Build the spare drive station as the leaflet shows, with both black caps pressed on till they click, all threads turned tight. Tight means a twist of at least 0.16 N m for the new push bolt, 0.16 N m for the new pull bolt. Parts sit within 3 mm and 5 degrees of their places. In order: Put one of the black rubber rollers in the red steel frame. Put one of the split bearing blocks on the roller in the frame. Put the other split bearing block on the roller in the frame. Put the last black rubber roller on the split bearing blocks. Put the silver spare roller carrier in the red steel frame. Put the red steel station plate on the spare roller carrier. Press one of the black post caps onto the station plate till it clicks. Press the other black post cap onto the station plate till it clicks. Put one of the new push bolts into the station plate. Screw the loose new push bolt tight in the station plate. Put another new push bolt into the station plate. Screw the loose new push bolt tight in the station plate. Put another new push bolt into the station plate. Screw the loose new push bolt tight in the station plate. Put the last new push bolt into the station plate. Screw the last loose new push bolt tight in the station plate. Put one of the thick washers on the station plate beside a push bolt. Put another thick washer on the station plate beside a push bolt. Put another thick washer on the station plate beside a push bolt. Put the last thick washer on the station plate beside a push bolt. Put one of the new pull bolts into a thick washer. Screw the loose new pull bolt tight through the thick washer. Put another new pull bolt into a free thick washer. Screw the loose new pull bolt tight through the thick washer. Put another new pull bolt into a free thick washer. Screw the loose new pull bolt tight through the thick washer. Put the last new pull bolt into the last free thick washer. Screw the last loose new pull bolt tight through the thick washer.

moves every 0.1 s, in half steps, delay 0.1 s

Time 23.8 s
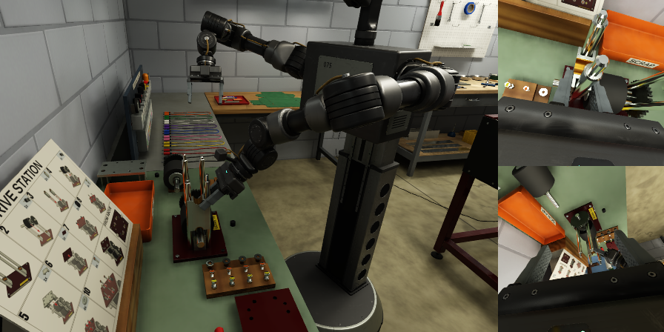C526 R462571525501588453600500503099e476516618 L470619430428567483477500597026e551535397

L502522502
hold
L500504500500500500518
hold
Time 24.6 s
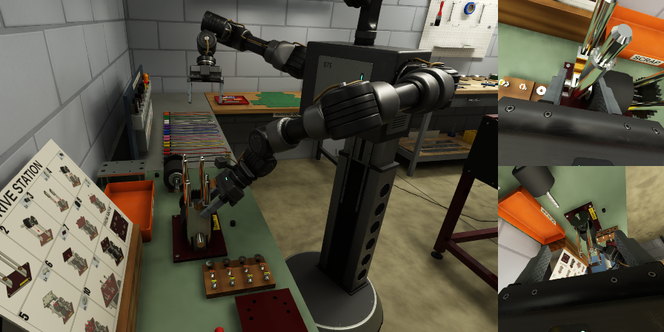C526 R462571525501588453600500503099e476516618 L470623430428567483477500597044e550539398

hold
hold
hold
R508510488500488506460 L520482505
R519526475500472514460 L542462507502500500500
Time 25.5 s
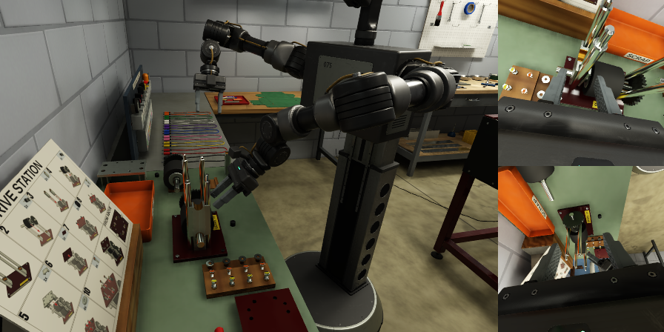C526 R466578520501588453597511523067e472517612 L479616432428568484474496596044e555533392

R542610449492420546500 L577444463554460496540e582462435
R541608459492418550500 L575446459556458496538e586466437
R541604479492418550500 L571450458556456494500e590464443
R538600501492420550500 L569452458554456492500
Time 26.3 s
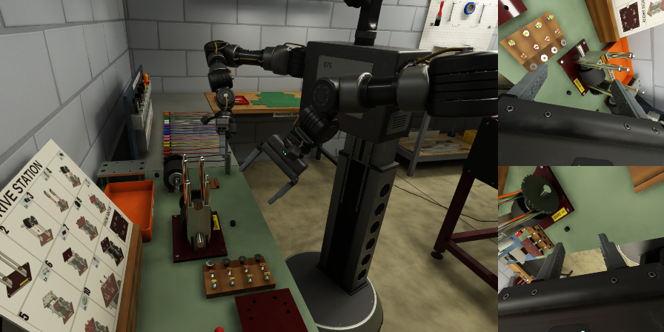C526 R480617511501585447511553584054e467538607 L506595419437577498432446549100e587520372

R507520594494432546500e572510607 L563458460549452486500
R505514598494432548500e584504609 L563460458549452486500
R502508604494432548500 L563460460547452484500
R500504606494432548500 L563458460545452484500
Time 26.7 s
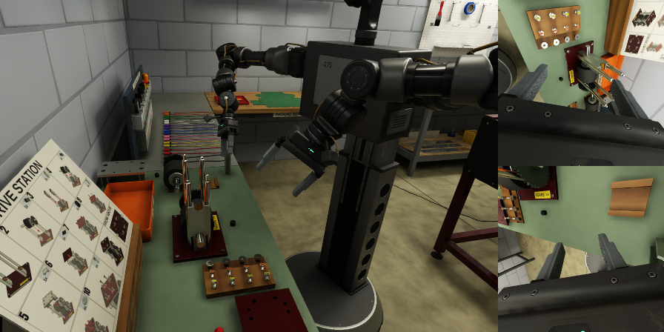C526 R482623530500582443452550572054e480541627 L520586410444582506418443501100e605516367

R498502612494432550500 L565458458545452482500
R498502612494432550500 L565460458543452481500
R498502620494434550500 L570462456543450479500
R498504620496436548500 L572462456541450477500
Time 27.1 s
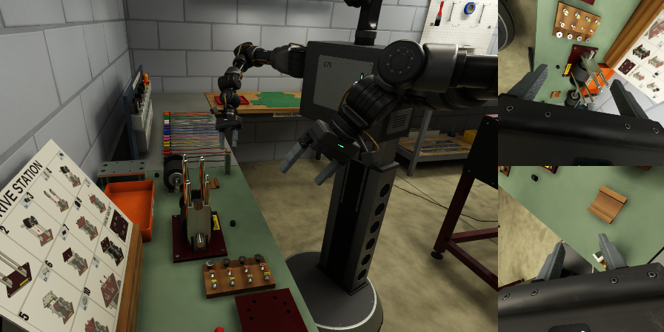C526 R482624551500580440414530541054e501540645 L532578402450585514418459460100e622515365

R498506608496444544500e595494543 L576464455539450475500e574496507
R499510584499456534500 L578468457537452475500e570498508
R499522538499474520500 L567482460533456477500
R498532498 L553494470527464481500
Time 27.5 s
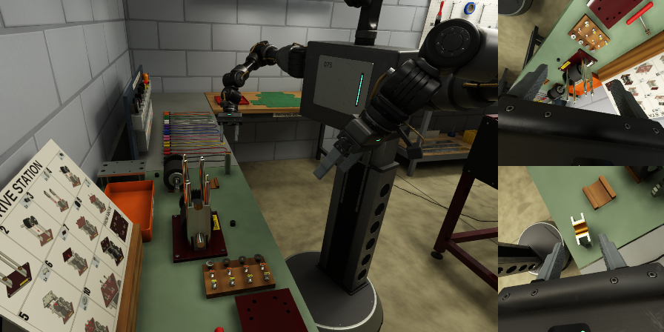C526 R482625571500578438400504505054e519538654 L547571394457588522433485427100e637515366

R499528480502498502500 L529502481514478488500
hold
hold
hold
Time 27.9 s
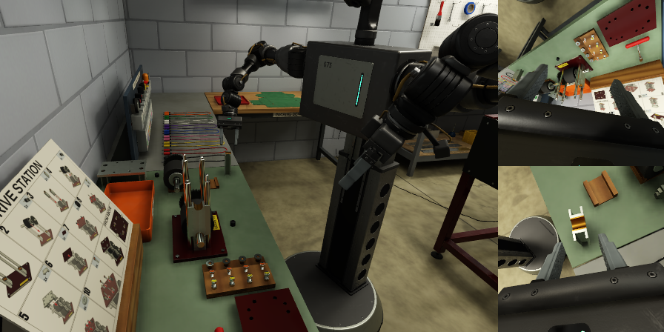C526 R481629570500579438400500500054e516539653 L554571390460588525446500416100e643516366

hold
R500516488
R499532474500498500500
R499544464
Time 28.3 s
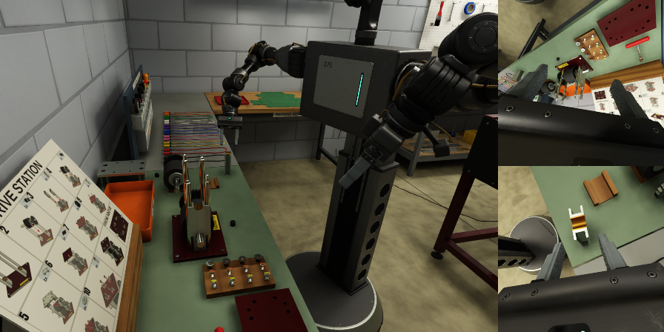C526 R482630570499579439400500501054e515539653 L554570390460588525446500416100e643516366

R499544464
R501536472 L500500500
R501524482
R502512492
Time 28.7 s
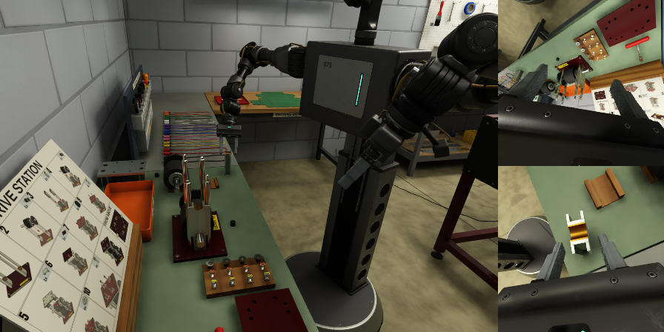C526 R481638564500579439400500500054e504541647 L554571390460588525446500416100e643516366

hold
hold
hold
R500498500498500500460
hold
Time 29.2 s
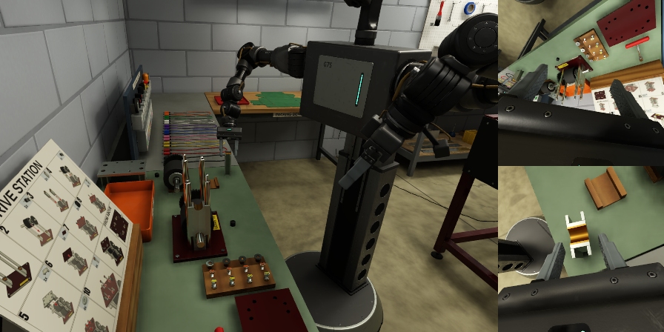C526 R482639563500579439400500500054e502541646 L554571390460588525446500416100e643516366

R500500500500500500500
hold
hold
hold
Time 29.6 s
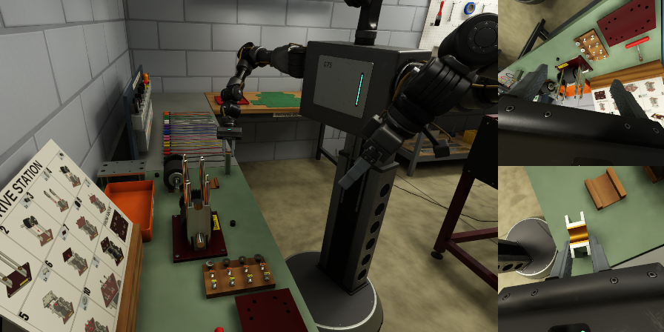C526 R482639563500579438400500500026e503541646 L554571390460588525446500416100e643516366

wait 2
R498480496
R494460486500504500500
R479440457500512500500
R468436431500524500500
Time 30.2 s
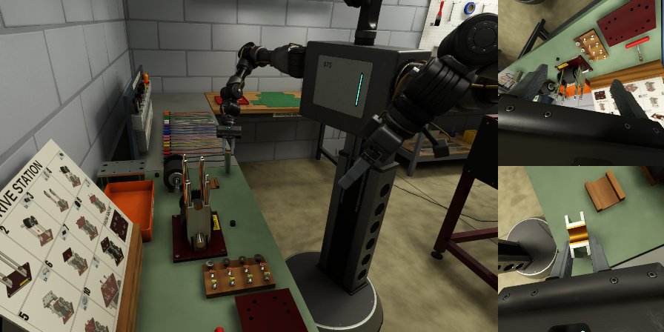C526 R481636562500579439400500500026e504540647 L554571390460588525446500416100e643516366

R457434406498532500500
R454436398498538500500
R450436392498542500500
R450436392498546500500
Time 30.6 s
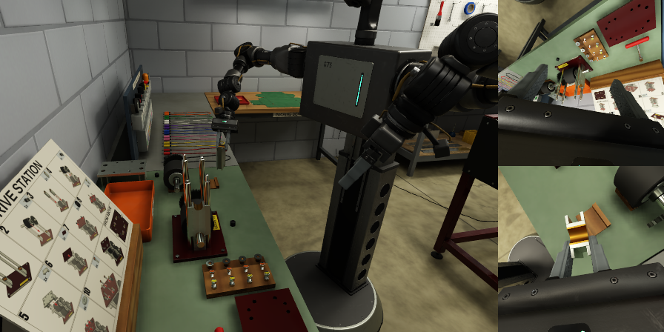C526 R474625547488579440402500519026e496540642 L554571390460588525446500416100e643516366

R452440394498546500500
R454442398498546500500
R457444404500544500500
R463446409500542500500
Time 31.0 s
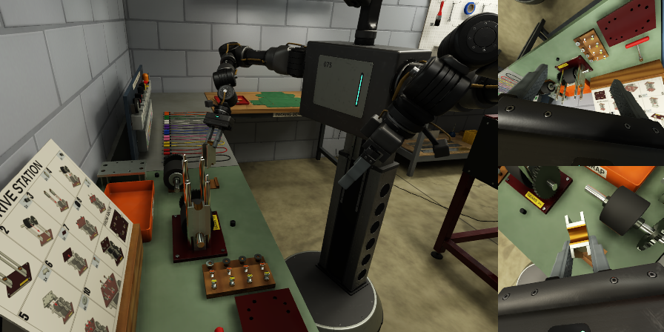C526 R465613527471579446412500547026e478539624 L554571390460588525446499416100e643516366

R469446413500542500500
R473446415500542500500e438416322
R477442415500542500500e461398309
R479438413500544502500
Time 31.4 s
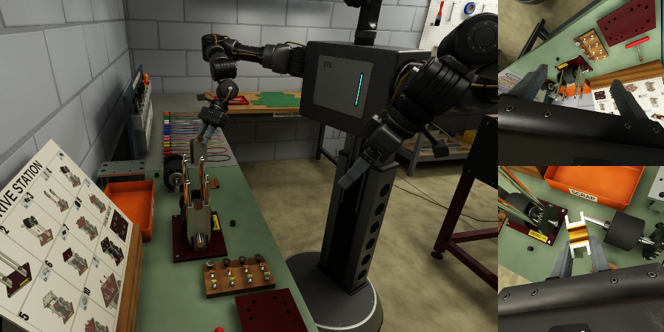C526 R459605512459579454426500567026e462527594 L554571390460588525446499416100e643516366

R485430409500546502500e515376296
R493422406500546500500e549362304
R505416406502546500500e574360320
R515414410502542500500e595374345
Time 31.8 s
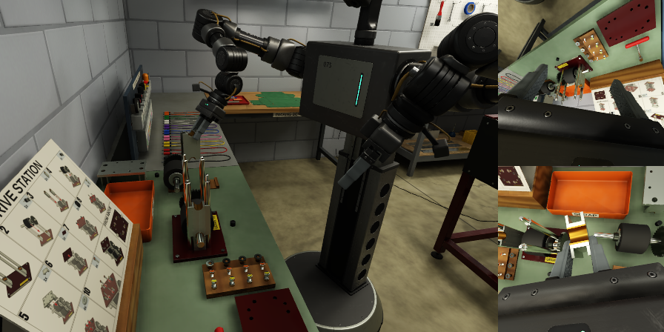C526 R455591492446579469450500587026e463505556 L553571390460588525446500416100e643516366

R525412411500536500500e596402373
R529414413498530500500e598418397
R531430423498518502500e587438421
R524452437e564462446
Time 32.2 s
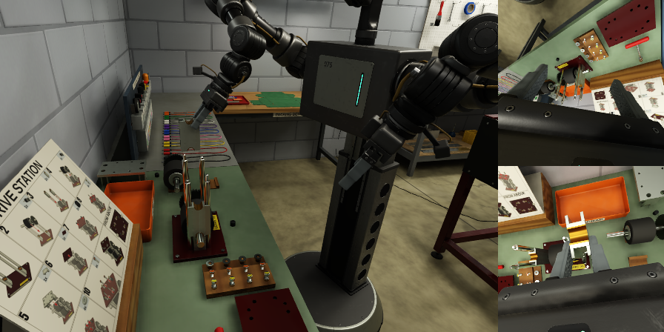C526 R458577477441579483471500596026e480484530 L554571390460588525446500416100e643516366

R513488460e529492465
R505516480e505512476
R500524498
hold
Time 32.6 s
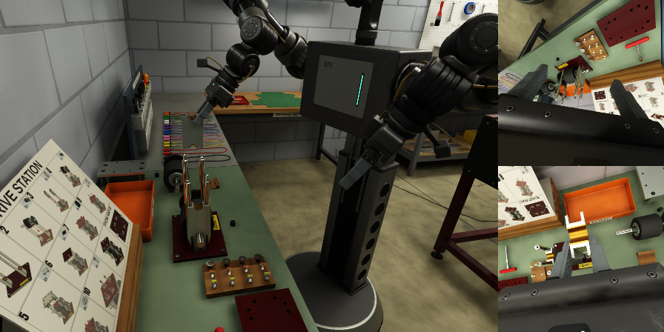C526 R462570465440578486477500597026e488481522 L554571390460588525446499416100e643516366

hold
R502498500
R502498500
R500508500
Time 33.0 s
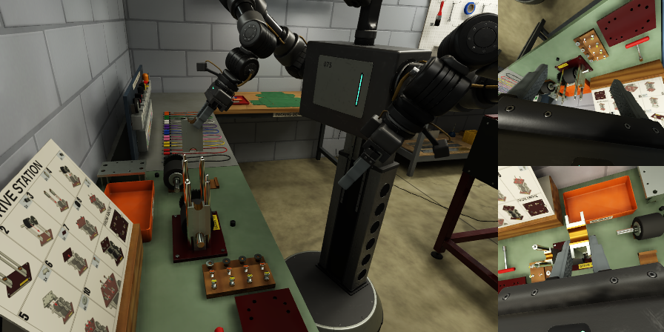C526 R462572466440578485476500597026e488482521 L554571390460588525446500416100e643516366

R500520500
R500532500
R502534500
R502532500
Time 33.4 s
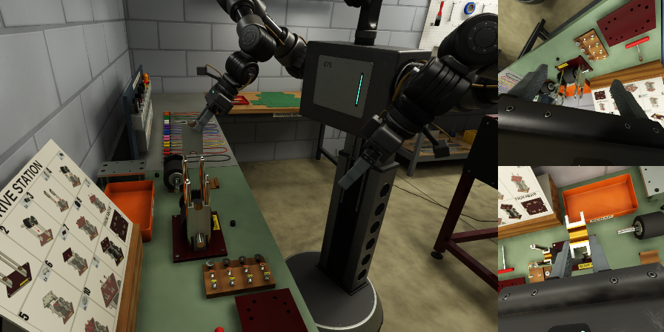C526 R462576465440578485476500597026e487484520 L554571390460588525446500416100e643516366

R502524500500502500500
R500518502
R500514502
R500512500
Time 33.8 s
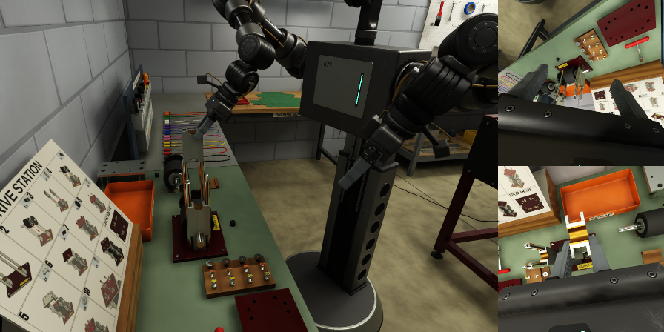C526 R462581465440579486477500597026e486488517 L554571390460588525446500416100e643516366

hold
R502500500
hold
hold
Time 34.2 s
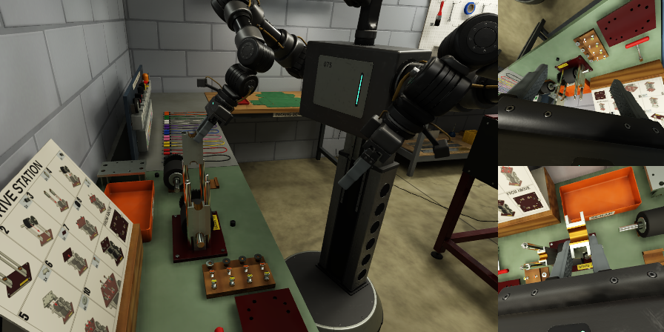C526 R462583465440579486477500597026e485489517 L554571390460588525446500416100e643516366

hold
R500518500
R500538502
R500562502e491540476
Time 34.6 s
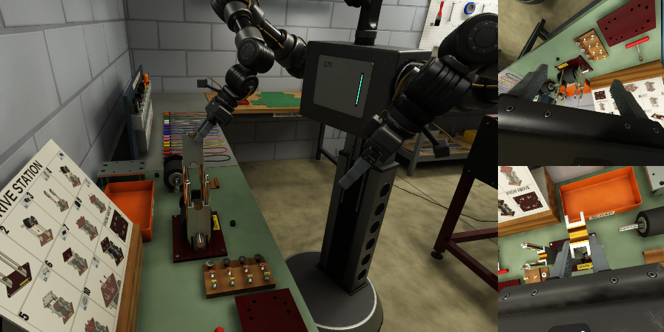C526 R462585465440579486477500597026e485489517 L554571390460588525446500416100e643516366

R500568500e493546472
R500574500e491552472
R502574500e489558474
R502574502e491558476
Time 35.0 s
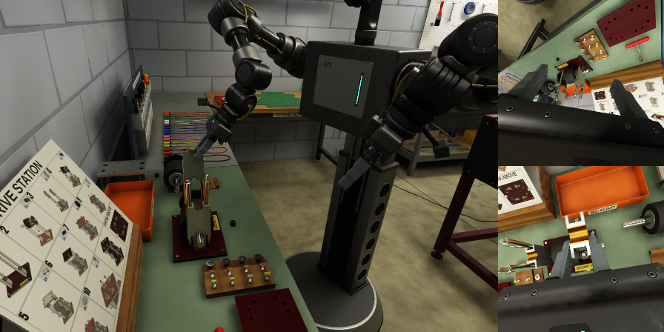C526 R462598465440579486477500597026e483498512 L554571390460588525446500416100e643516366

R502574502e491562478
R500576502e489566482
R500572500e480576491
R502564502e482570495
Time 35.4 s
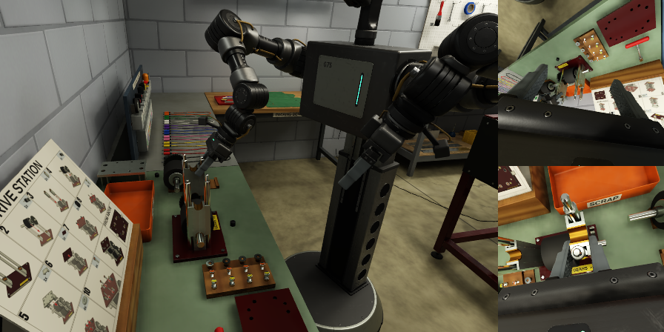C526 R462613465440579486477500597026e481510508 L554571390460588525446500416100e643516366

R502550502e488554498
R500534502e496532496
R500522500e500516496
hold
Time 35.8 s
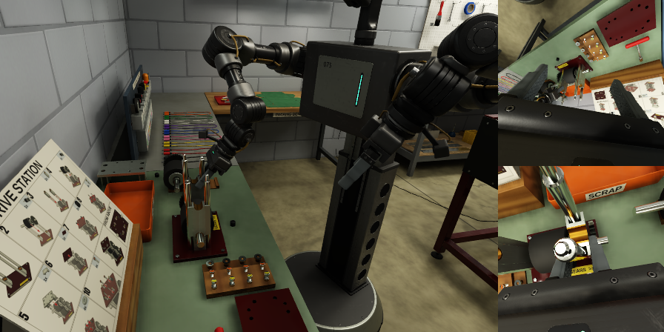C526 R462622466440579486477500597026e479521507 L554571390460588525446500416100e643516366

R502504500500498500518
hold
hold
R498500500
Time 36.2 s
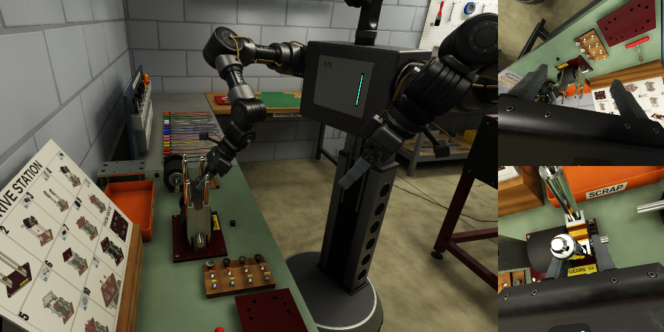C526 R462623466440578485476500597042e479522506 L554571390460588525446499416100e643516366

hold
hold
hold
hold
R518478505
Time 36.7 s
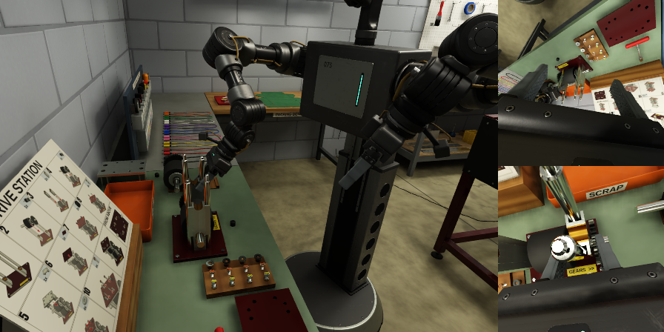C526 R462623465440579485476500597044e479522506 L554571390460588525446500416100e643516366

R536452511500498500500
R551426520502486494500
R549420532504472488540
R524430553509456482540
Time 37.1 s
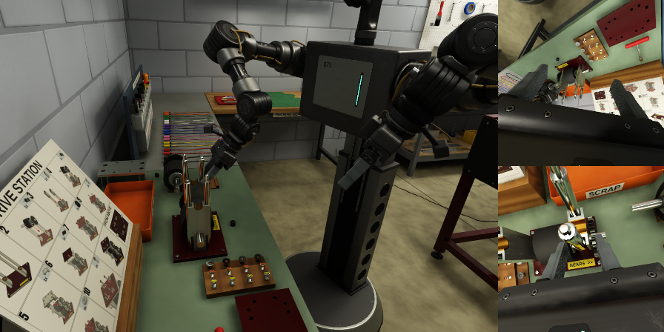C526 R466618467440579485475500597044e480516507 L554571390460588525446500416100e643516366

R494448572511448478540
R465470579513446476540
R451486578513446478537e433496694
R447498574515442480500e448524684
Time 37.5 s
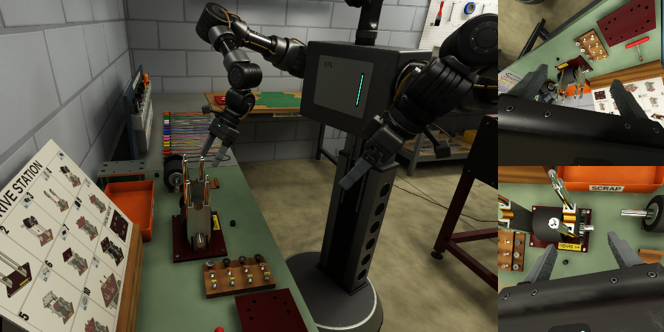C526 R469605479458587474446499584088e468505533 L554571390460588525446500416100e643516366

R445502574517440481500e464538665
R439510580523436483500e479538635
R433516586525434485500e490536602
R427526590528430487500e494534564
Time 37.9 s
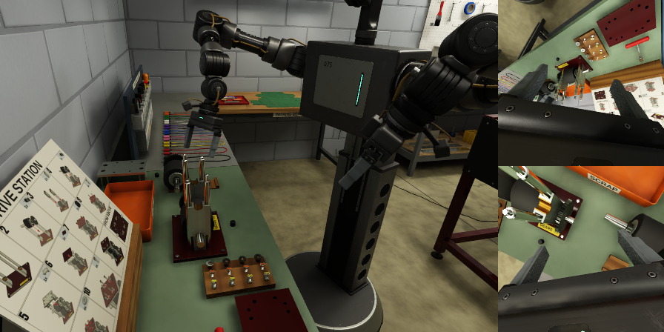C526 R458605493481594473418500557110e461510565 L554571390460588525446500416100e643516366

R425534591530428489500e495528532
R419546593532426493500e494530504
R417554593532426497500e492536490
R425560581526434501500e491544484
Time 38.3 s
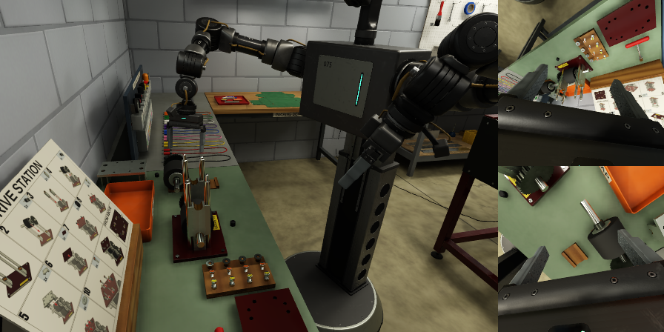C526 R444611510498599486401500514110e459516574 L554571390460588525446499416100e643516366

R440560562518446503500e491548484
R467560537510468502500e492548492
R485556516e494544494
R498538502502496502500e496532496
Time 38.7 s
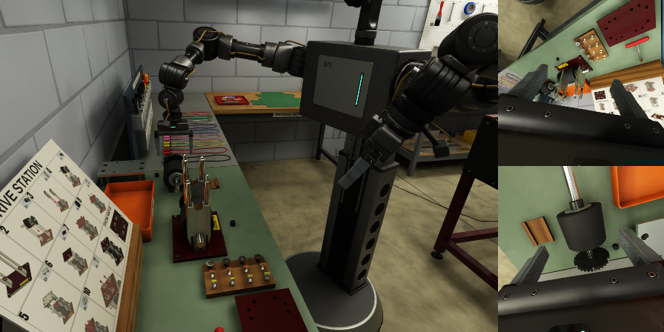C526 R432623523501600499402501479110e458525571 L554571390460588525446500416100e643516366

Re498516496
hold
hold
hold
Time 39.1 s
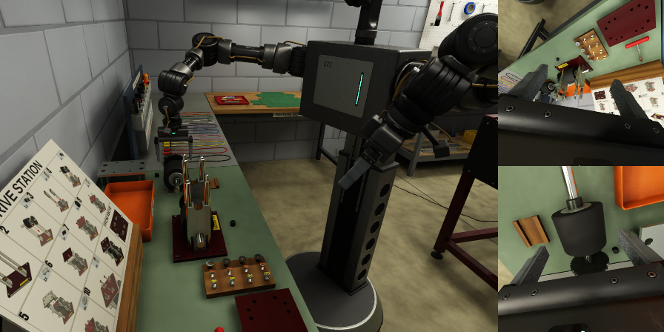C526 R432628523500600500403500477110e457529571 L554571390460588525446500416100e643516366

hold
R500520500
R500544500
R502568500
R500574500
